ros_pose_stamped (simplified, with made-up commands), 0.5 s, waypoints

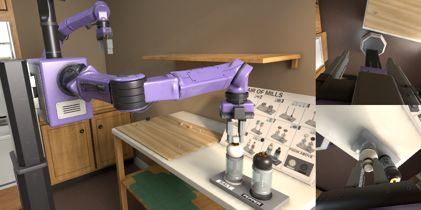R 418 -625 171, 0 0 -100, 74 -68 0, 25. L 351 150 456, 0 0 -100, 0 -100 0, 94. Base. Camera -198 -1058 475, 57 79 -24, 80 -60 -5
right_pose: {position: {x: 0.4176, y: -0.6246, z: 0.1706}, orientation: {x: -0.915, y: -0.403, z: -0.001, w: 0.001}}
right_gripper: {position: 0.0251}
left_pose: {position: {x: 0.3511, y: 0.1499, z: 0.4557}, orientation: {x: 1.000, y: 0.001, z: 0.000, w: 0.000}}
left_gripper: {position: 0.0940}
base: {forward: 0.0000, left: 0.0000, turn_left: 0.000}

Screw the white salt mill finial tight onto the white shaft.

right_pose: {position: {x: 0.4180, y: -0.6247, z: 0.1714}, orientation: {x: -0.824, y: -0.566, z: 0.000, w: 0.001}}
right_gripper: {position: 0.0351}
left_pose: {position: {x: 0.3509, y: 0.1500, z: 0.4557}, orientation: {x: 1.000, y: 0.001, z: 0.000, w: 0.000}}
